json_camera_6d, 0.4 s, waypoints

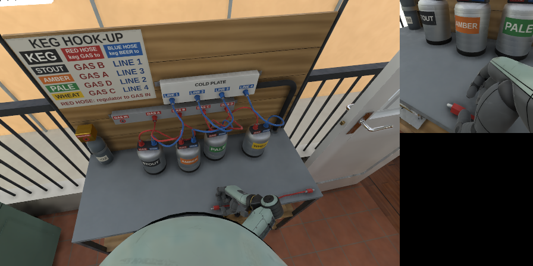R 94 341 904, -53 67 52, -34 -73 59, 14, tips 22 33 128, 23 80 130, 7 52 89, -13 48 80. Base. Camera 946, 0 -63 -78
{"arm": {"position": [0.094, 0.341, 0.904], "rotation": [-0.779, -0.137, -0.612, -0.338, -0.730, 0.594], "gripper": 0.014, "thumb": [0.022, 0.033, 0.128], "index": [0.023, 0.080, 0.130], "middle": [0.007, 0.052, 0.089], "ring": [-0.013, 0.048, 0.080]}, "base": [0.000, 0.000, 0.000]}

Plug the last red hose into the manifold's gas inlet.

{"arm": {"position": [0.078, 0.363, 0.923], "rotation": [-0.782, -0.138, -0.609, -0.329, -0.737, 0.590], "gripper": 0.014, "thumb": [0.022, 0.033, 0.128], "index": [0.023, 0.080, 0.130], "middle": [0.007, 0.052, 0.089], "ring": [-0.013, 0.048, 0.079]}, "base": [0.000, 0.000, 0.000]}
